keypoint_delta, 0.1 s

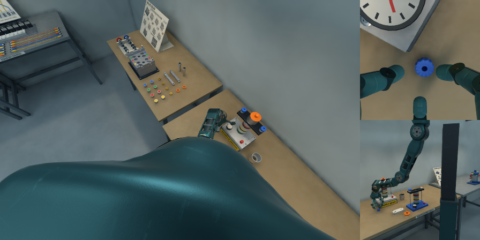R 243 865 388, 0 100 -1, -83 0 -56, 46, tips 0 -31 152, 27 16 153, -27 15 152. Base. Camera 919, 0 89 45, 100 0 0

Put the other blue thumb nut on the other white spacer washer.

R500500500504500503496500498t500499500i500500499m500501500 B500500500
